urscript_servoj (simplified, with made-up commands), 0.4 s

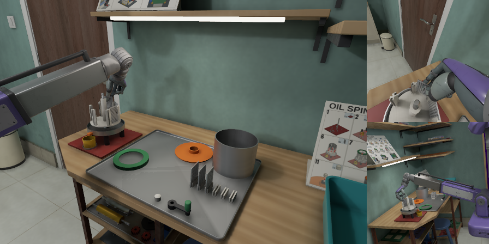R joints 4 105 248 38 -92 -31, 767 92 186, -30 26 -92, 75 66 -6, 0, tips 15 39 122, 21 53 120, 4 53 121, -9 31 78, -18 32 70. Torso joints 483. Base. Camera 193 -738 484, 75 53 -39, 59 -81 3
servoj([0.0649, 1.8335, 0.248, 0.6674, -1.6008, -0.5353])
rq_move(255)
set_thumb([0.015, 0.039, 0.122])
set_index([0.021, 0.053, 0.120])
set_middle([0.004, 0.053, 0.121])
set_ring([-0.009, 0.031, 0.078])
set_little([-0.018, 0.032, 0.070])
set_torso([0.483])
set_base([0.000, 0.000, 0.0000])

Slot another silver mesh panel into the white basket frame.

servoj([0.0642, 1.8117, 0.241, 0.6566, -1.5691, -0.5407])
set_thumb([0.016, 0.048, 0.119])
set_index([0.020, 0.048, 0.118])
set_middle([0.004, 0.049, 0.119])
set_ring([-0.009, 0.031, 0.079])
set_little([-0.018, 0.032, 0.071])
set_base([0.000, 0.000, -0.0003])
